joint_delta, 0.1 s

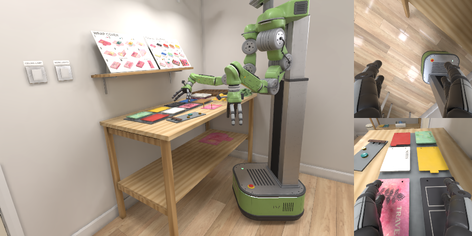R joints 21 2 56 43 83 -104 49, 634 -199 70, 44 65 -62, 83 -56 0, 126, tips 18 -74 147, 18 74 147, -18 74 147, -18 -74 147. L joints 37 -40 69 89 106 164 159, 315 371 37, 0 0 -100, 0 -100 0, 126, tips 18 74 147, 18 -74 147, -18 -74 147, -18 74 147. Torso joints 649. Base. Camera 515 1379 324, 10 -96 -25, -99 -8 -7

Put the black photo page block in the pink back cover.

R501519489487499502495497t500504501i500493502m500493502r500507502 L500501499500500500500500 B500500500
